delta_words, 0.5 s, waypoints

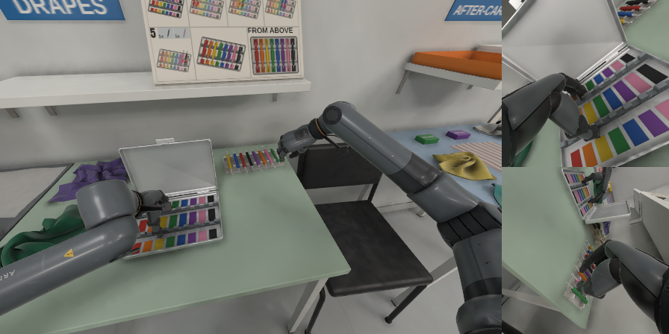R 130 375 540, -10 87 49, -98 0 -20, 8, tips 17 29 124, 25 63 125, 6 44 75, -13 40 67. L -256 442 319, 2 100 0, 22 -1 -98, 70, tips 17 -3 124, 28 -90 125, 6 -91 125, -17 -91 121. Base. Head -8 38. Camera 1243, 0 62 79, 100 0 0

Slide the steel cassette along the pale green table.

R right 0 close 1t500500500i500500499m500499500r500500500 L left 6 near 2 close 15t500481499i500508501m500507500r500503500 E500500
